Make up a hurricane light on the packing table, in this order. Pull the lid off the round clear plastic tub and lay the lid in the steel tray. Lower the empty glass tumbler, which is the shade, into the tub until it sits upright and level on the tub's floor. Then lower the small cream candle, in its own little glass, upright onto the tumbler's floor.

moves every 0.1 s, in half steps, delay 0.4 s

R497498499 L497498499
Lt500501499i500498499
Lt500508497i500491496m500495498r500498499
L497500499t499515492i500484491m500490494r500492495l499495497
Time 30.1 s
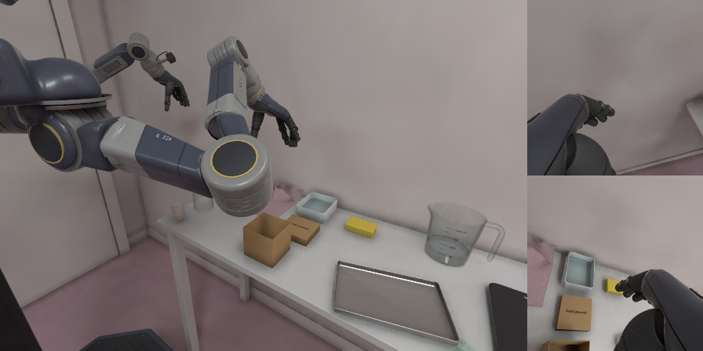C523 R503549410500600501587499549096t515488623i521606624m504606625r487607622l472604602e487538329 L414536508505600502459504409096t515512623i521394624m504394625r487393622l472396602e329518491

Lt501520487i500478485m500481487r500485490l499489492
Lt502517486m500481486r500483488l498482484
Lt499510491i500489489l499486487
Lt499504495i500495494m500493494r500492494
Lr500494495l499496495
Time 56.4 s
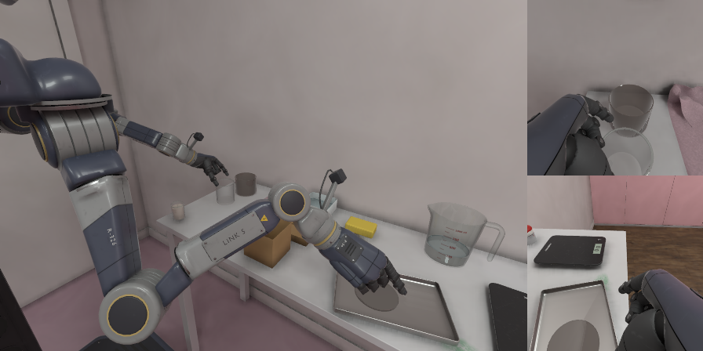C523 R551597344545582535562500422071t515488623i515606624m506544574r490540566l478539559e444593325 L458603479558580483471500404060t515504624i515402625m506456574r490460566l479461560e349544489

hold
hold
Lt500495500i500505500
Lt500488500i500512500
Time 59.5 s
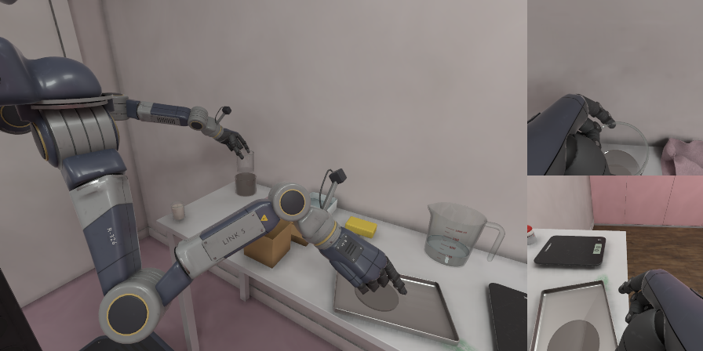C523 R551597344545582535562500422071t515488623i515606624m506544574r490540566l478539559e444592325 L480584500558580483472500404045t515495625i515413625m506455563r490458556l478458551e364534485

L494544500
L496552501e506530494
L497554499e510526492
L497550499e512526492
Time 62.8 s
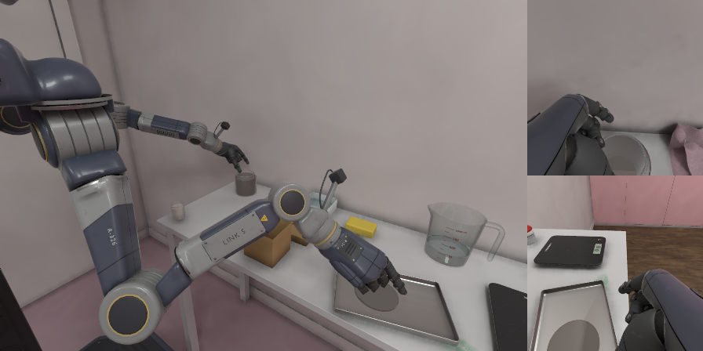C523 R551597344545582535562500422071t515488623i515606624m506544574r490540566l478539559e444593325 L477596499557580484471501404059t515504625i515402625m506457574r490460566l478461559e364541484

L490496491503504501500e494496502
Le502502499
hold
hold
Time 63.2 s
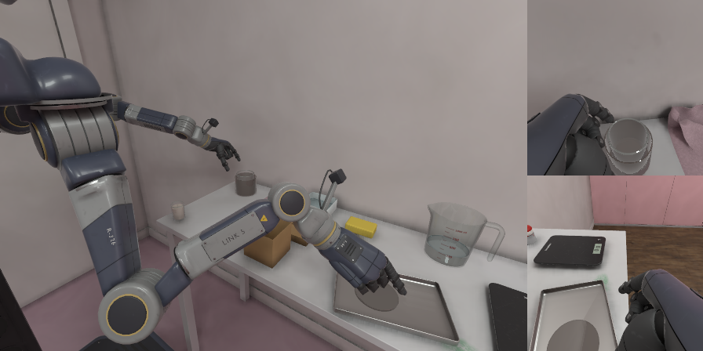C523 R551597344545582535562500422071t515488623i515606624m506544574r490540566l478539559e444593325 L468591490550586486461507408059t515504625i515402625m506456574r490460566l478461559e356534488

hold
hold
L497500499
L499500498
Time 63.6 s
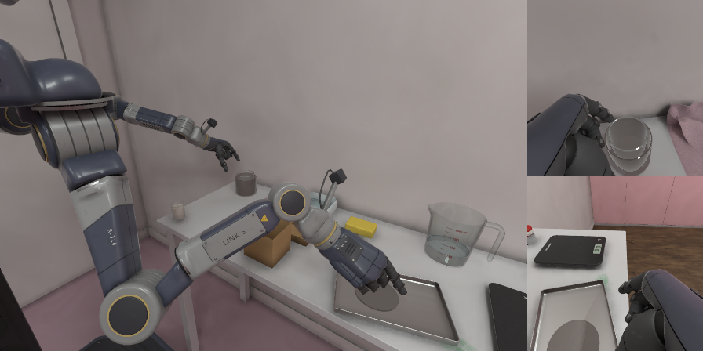C523 R551597344545582535562500422071t515488623i515606624m506544574r490540566l478539559e444593325 L467591490549586486460508409059t515504625i515402625m506456574r490460566l478461559e356533488

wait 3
Lm500500501
Lt500502500i502498500m499499512
Lt500505499i505495499m499491532
Lt500507499i507493499m499462547
Lt500506499i507494499m501441538
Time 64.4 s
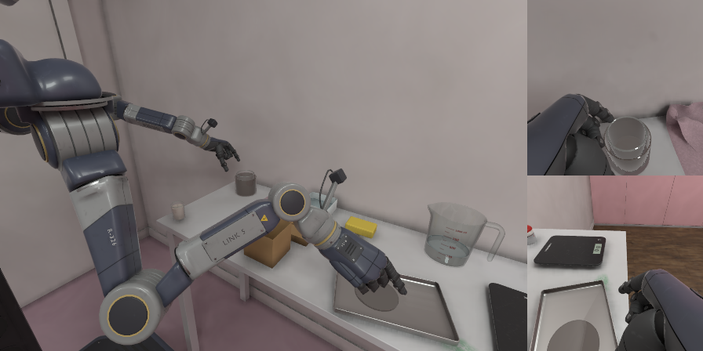C523 R551597344545582535562500422071t515488623i515606624m506544574r490540566l478539559e444593325 L468591490549586486460508409059t515504625i515402625m506456574r490460566l478461559e356534488

Lt500504499m501453519
Lm501471503
Lm501488499
hold
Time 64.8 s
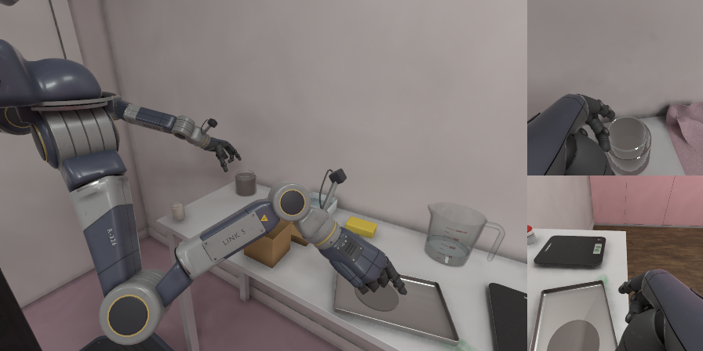C523 R551597344545582535562500422071t515488623i515606624m506544574r490540566l478539559e444593325 L467591490549586486460508409078t515510624i521396625m505437616r490460566l478461559e356534488

hold
hold
L481502483506506504500t500491501i500507501m500505500
L464504464510512509500t500483501i500515501m500512500
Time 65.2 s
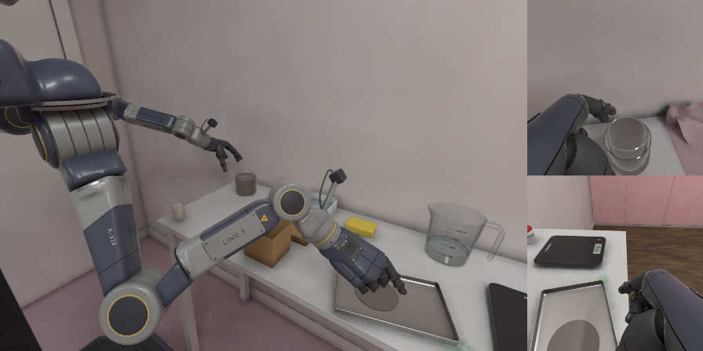C523 R551597344545582535562500422071t515488623i515606624m506544574r490540566l478539559e444593325 L467591490549586486460508409096t515512623i524394624m506395625r490460566l478461559e356534488

L450504450514516510500i500514501m500512500e481480507
L441506443517518513500t500487500i500511500m500512500
L437508436518520515500t500486500i500511500m500512500
L433510433518522515500t500485500i500511500m500512500e486482503
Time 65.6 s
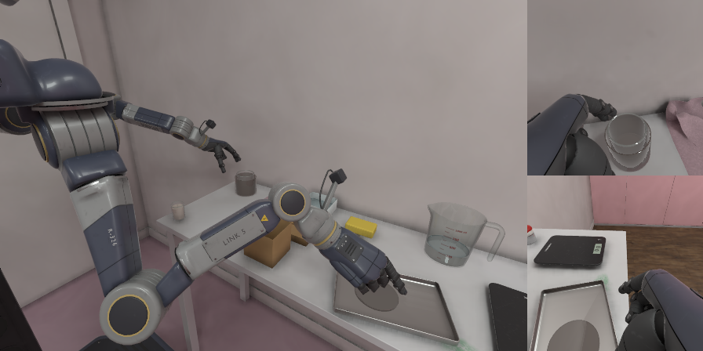C523 R551597344545582535562500422071t515488623i515606624m506544574r490540566l478539559e444593325 L465592487547587487457509410095t515507624i524399625m507396625r490460566l478461559e355533489

L433510433519522517500t500486500i500511500m500512500e491476503
Re498498501 L433510433521522516500t500489500i500512500m500512500e500476500
L433512431520522514500t500491500i500512500m500512500e506478498
L435512432518522515500t500492500i500513500m500512500
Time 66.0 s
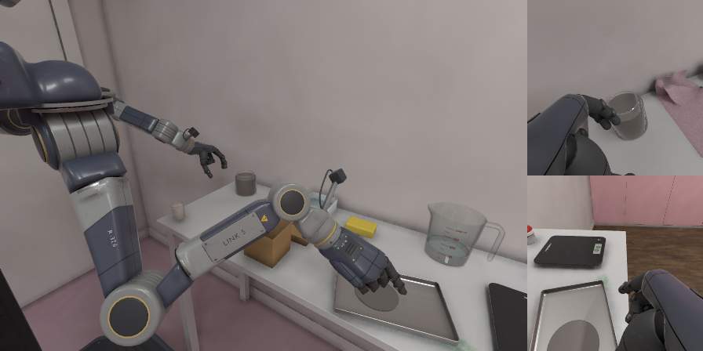C523 R551597344545582535562500422071t515488623i515606624m506544574r490540566l478539559e445593325 L452594474536593493444516419060t515489624i524415626m507412625r490460566l478461559e350530490

L442506440516520515500t500491500i500512500m500512500
L447508447515518514500t500495500i500507500m500511500e523490492
L457506456512514510500t500497500i500504500m500505500e524488491
L467504467509510507500t500501500m500501500e519496493
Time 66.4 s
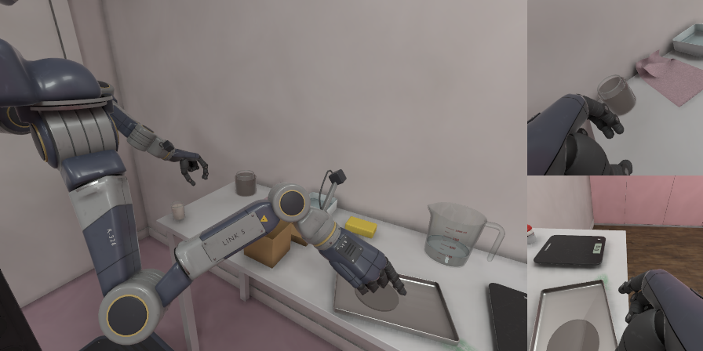C523 R551597344545582535562500422071t515488623i515606624m506544574r490540566l478539559e444593325 L437596460525597502429520432031t515475624i524430626m507427625r490460566l478461559e350525490

L481502481504506505500t500493498i499505498m499503498r500500499l501500499e509498497
Lt500498500i500500499m500501500r500501500l501500500
Lt500494498i499503499m500503499r500500499
Lt501489496i499505498m500506498r500500497l500499498
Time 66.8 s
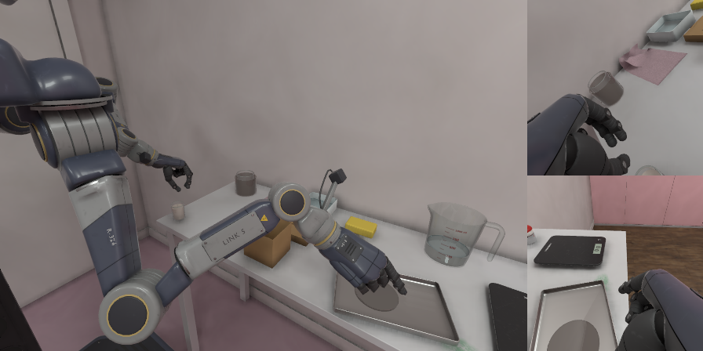C523 R551597344545582535562500422071t515488623i515606624m506544574r490540566l478539559e444593325 L426598449517598510420520444015t515469624i524439626m507438625r490460566l478461559e354523489

L498502501t502483493i498509497m499509496l501500497
L500518500t501488496i499506498m499506498r500500497l501500497
L501534502t499510504i501494502m500495503r500500502l500500502
L499540504r500500502e504526501
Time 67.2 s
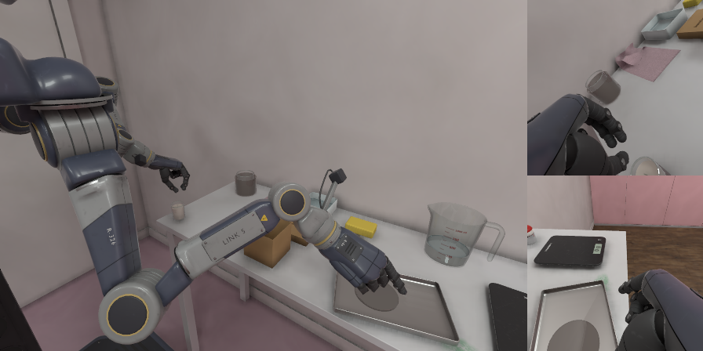C523 R551597344545582535562500422071t515488623i515606624m506544574r490540566l478539559e444592325 L425598448516598511418519445008t515464623i523442625m506440624r490460566l479461559e355522488

L499540504e506522500
L499534503r500500501
L498526501r500500501
L498522501m500499500
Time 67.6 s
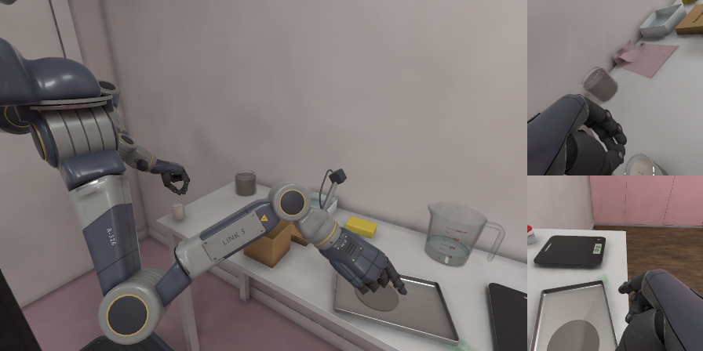C523 R551597344545582535562500422071t515488623i515606624m506544574r490540566l478539559e444592325 L425603448516598511418519445000t515459622i523444624m506444624r490460564l479461558e356526488

L498516501
L497514499
L497512499
L496510499t500504501
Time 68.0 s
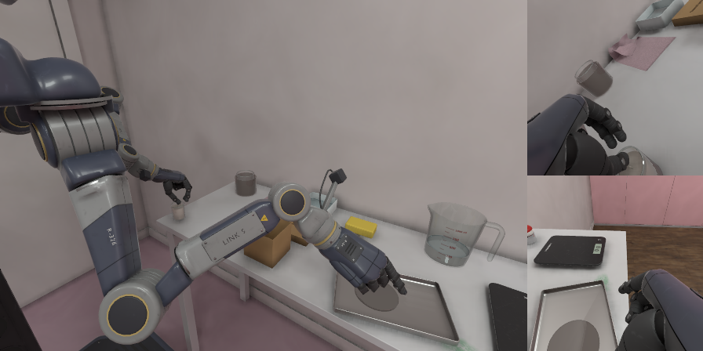C523 R551597344545582535562500422071t515488623i515606624m506544574r490540566l478539559e444593325 L426611449516598511418519445011t515466624i523440625m506440625r490460566l479461559e357531488

Lt500506502
Lt500507502
Lt500509502
Lt500510503
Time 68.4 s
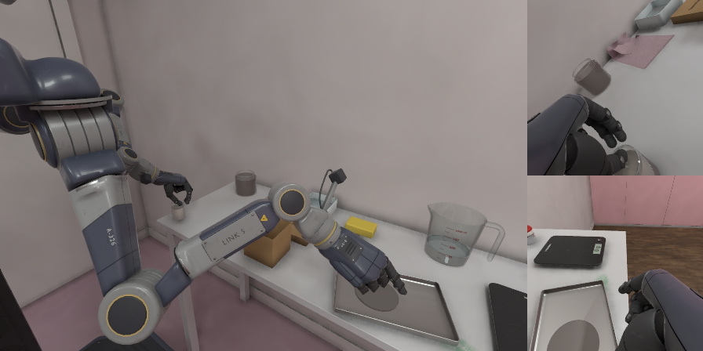C523 R551597344545582535562500422071t515488623i515606624m506544574r490540566l478539559e444593325 L426613449516598511418519445007t515462623i523440625m506439625r490460566l479461559e357533488

Lt500511503
Lt500508503i500501501m500502500
Lt500500502i500504501m500505500
Lt500501501i500505500m500505500
Lt500505501i500507500m500505500
Li500507500m500505500
L496502501t500501500i500503499m500502499
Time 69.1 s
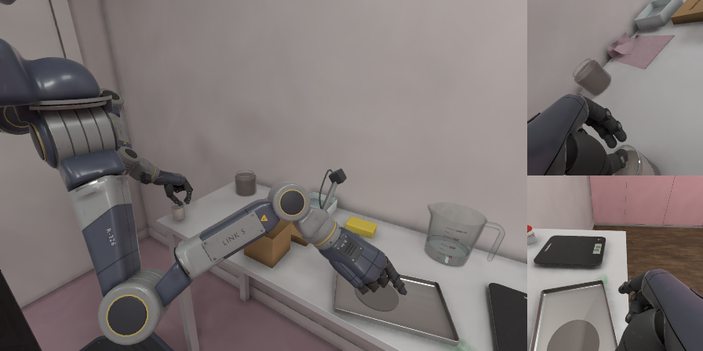C523 R551597344545582535562500422071t515488623i515606624m506544574r490540566l478539559e444593325 L426612449516598511418519445007t515462624i524440626m506440626r490460566l479461559e357533488

L496490501t502482493i497510495m500509495r500500498l500500499e504486499
L497474499t505465481i496516490m499515489r500500497l500500497
L497456499t507458473i495520487m498519487l501500497
L496444499t507460474m498518488r500500497
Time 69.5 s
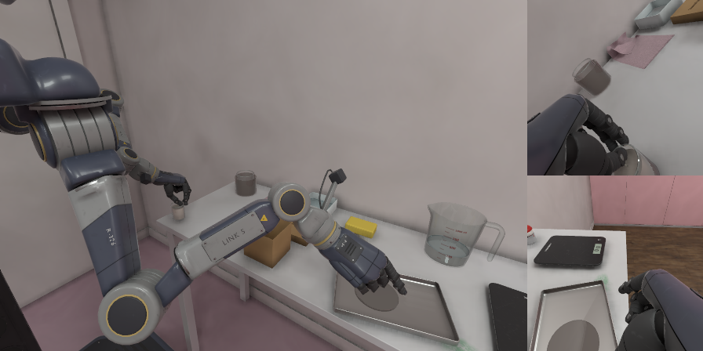C523 R551597344545582535562500422071t515488623i515606624m506544574r490540566l478539559e444593325 L426612449516598511418519445000t515461623i524447627m506446626r490460566l479461559e357533488

L498434501t507462476i499525487m499517490r500500497l501499498e488448502
L501426502t505463476i496524487l501499498e489440498
L503418503m498518489r500500497l500500498e480438499
L519430519l500500498e480448497
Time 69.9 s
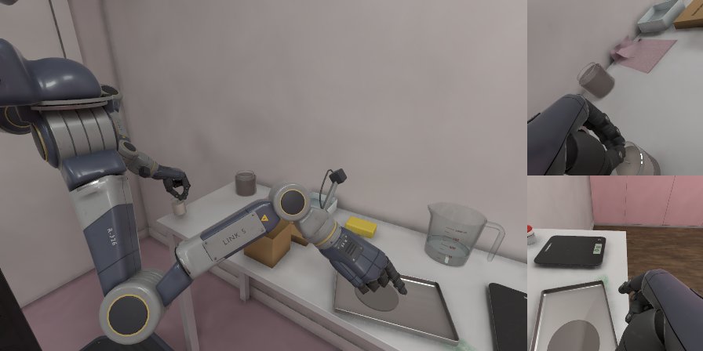C523 R551597344545582535562500422071t515488623i515606624m506544574r490540566l478539559e444593325 L426606449516598511419519445000t515457622i521446625m506449623r490460563l479461557e356529488

L539456539r500499497l500500498e482466498
L555478553501502497500e489484500
L561490559l500499498e498498501
L562496561501500497500e508504499
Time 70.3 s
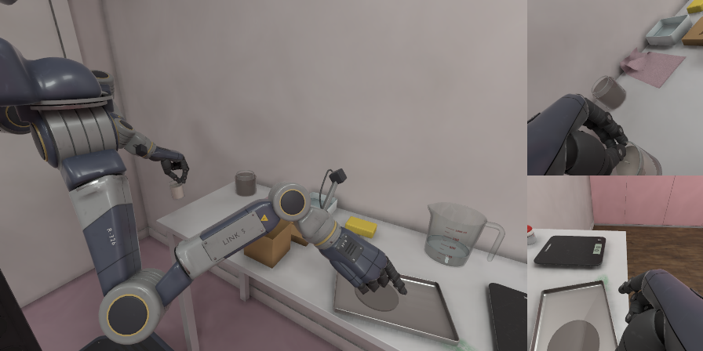C523 R551597344545582535562500422071t515488623i515606624m506544574r490540566l478539559e444592325 L427590450516598511418519445000t516456622i523446625m506448624r490460560l479460554e353517488

L563498558i495523488r499499499e518506496
L561498557501500497500e519508495
L561498557e520512497
L561498559501500497500r500499499l500499499e524514496
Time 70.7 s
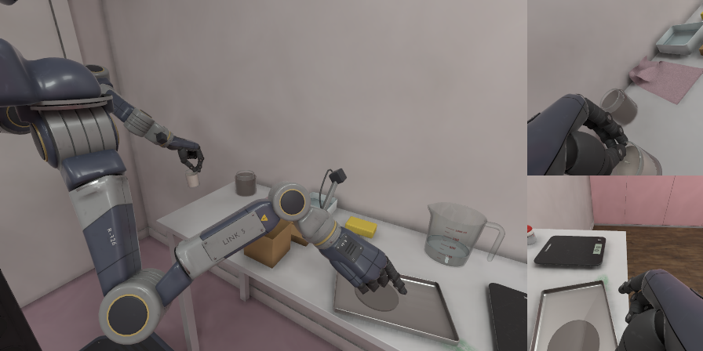C523 R551597344545582535562500422071t515488623i515606624m506544574r490540566l478539559e444593325 L439586462517598511418520446000t516456622i523446625m507448624r490459557l479459552e351512488

L561498559e531512491
L561498559501500497500e533516490
L561496559e536518489
L558496556503500497500e538518486
